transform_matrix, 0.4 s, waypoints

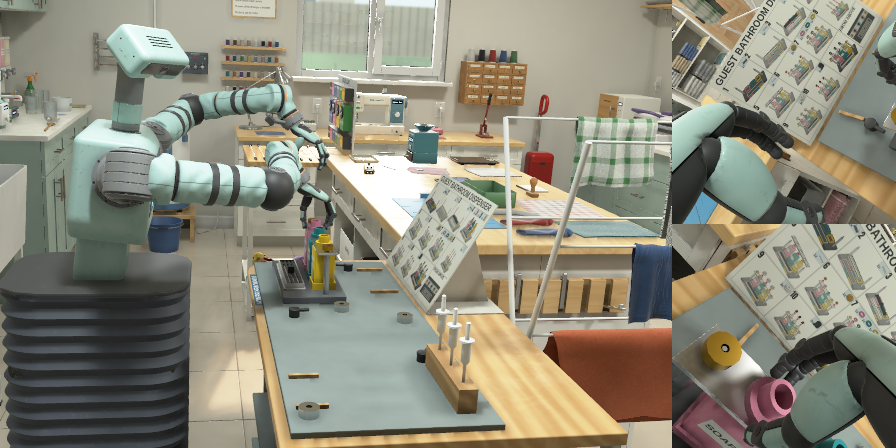R 499 141 150, 0 -4 -100, 100 0 0, 41, tips 13 9 105, 21 63 106, 6 64 106. L 497 314 275, 0 0 -100, -94 34 0, 52, tips 12 -7 104, 20 -71 105, 5 -72 105. Base. Camera 209 -1785 631, 17 96 -24, 99 -16 5
right matrix: 0.002 1.000 -0.004 0.499 0.999 -0.002 -0.036 0.141 -0.036 -0.003 -0.999 0.150; gripper: 0.041; thumb: 0.013 0.009 0.105; index: 0.021 0.063 0.106; middle: 0.006 0.064 0.106
left matrix: -0.342 -0.940 0.002 0.497 -0.940 0.342 0.000 0.314 -0.001 -0.002 -1.000 0.275; gripper: 0.052; thumb: 0.012 -0.007 0.104; index: 0.020 -0.071 0.105; middle: 0.005 -0.072 0.105
base: 0.000 0.000 0.000

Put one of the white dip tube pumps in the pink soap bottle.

right matrix: 0.002 1.000 -0.004 0.499 0.999 -0.002 -0.036 0.142 -0.036 -0.004 -0.999 0.153; gripper: 0.052; thumb: 0.013 0.007 0.105; index: 0.020 0.072 0.106; middle: 0.006 0.072 0.106
left matrix: -0.342 -0.940 0.003 0.497 -0.940 0.342 0.000 0.315 -0.001 -0.003 -1.000 0.275; thumb: 0.013 -0.007 0.104; index: 0.020 -0.072 0.105
